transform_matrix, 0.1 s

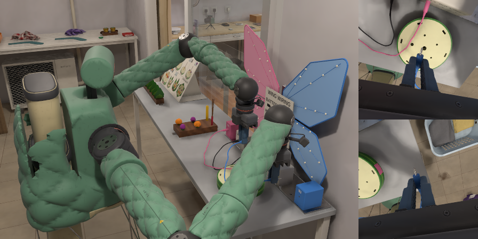R 510 -562 185, -1 0 -100, -20 -98 0, 10. L 565 -296 186, 0 0 -100, 1 -100 0, 11. Base. Camera -158 -1383 859, 35 84 -41, 92 -40 -2
right matrix: 0.979 -0.202 -0.010 0.510 -0.202 -0.979 0.001 -0.562 -0.010 0.002 -1.000 0.185; gripper: 0.010
left matrix: 1.000 0.008 -0.004 0.565 0.008 -1.000 0.002 -0.296 -0.004 -0.002 -1.000 0.186; gripper: 0.011
base: 0.000 0.000 0.000

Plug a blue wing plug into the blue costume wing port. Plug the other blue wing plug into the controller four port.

right matrix: 0.989 -0.151 -0.004 0.551 -0.151 -0.989 -0.001 -0.564 -0.003 0.001 -1.000 0.160; gripper: 0.000
left matrix: 0.999 -0.035 0.003 0.590 -0.035 -0.999 0.001 -0.314 0.003 -0.001 -1.000 0.160; gripper: 0.000
